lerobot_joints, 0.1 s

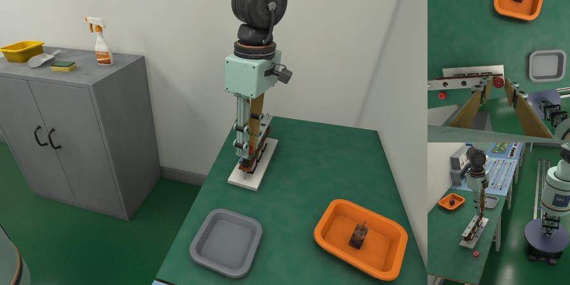R joints 52 39 110 0 31 56, 478 -573 137, 0 0 -100, -95 30 0, 39. Torso joints 148. Base. Camera -114 -667 543, 79 25 -56, 30 -95 0
{"j1.pos": 51.9, "j2.pos": 38.9, "j3.pos": 109.8, "j4.pos": -0.2, "j5.pos": 31.0, "j6.pos": 56.0, "grip.pos": 22, "t1.pos": 148.4, "forward.pos": 0.0, "left.pos": 0.0, "turn_left.pos": 0.0}

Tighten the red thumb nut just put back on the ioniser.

{"j1.pos": 51.9, "j2.pos": 39.1, "j3.pos": 109.4, "j4.pos": -0.3, "j5.pos": 31.7, "j6.pos": 36.0, "grip.pos": 22, "t1.pos": 148.4, "forward.pos": -0.2, "left.pos": 0.0, "turn_left.pos": 0.0}
